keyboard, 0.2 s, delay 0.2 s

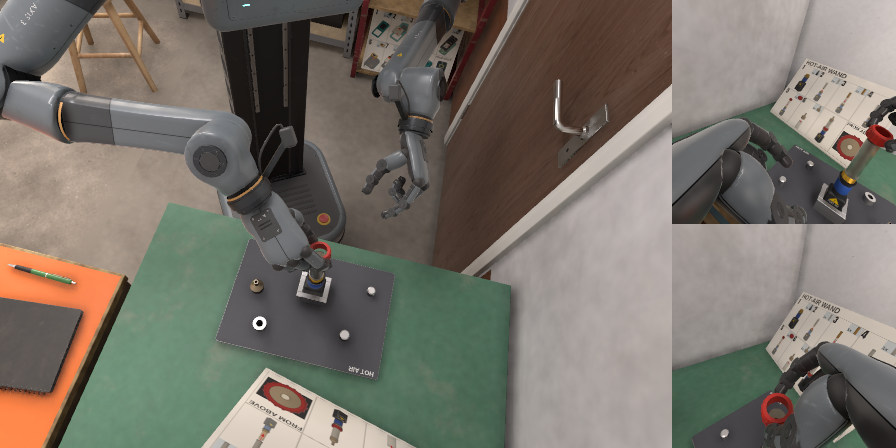R 31 642 252, 49 87 7, 31 -10 -94, 18, tips 17 22 123, 26 69 125, 6 45 63, -14 43 57. L 151 697 381, -63 61 -47, -59 0 80, 28, tips 17 -16 123, 26 -76 125, 6 -44 74, -13 -40 66. Camera 864, 9 90 43, 100 -10 0

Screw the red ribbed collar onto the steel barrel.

R> f5 s1 x16 L> x1
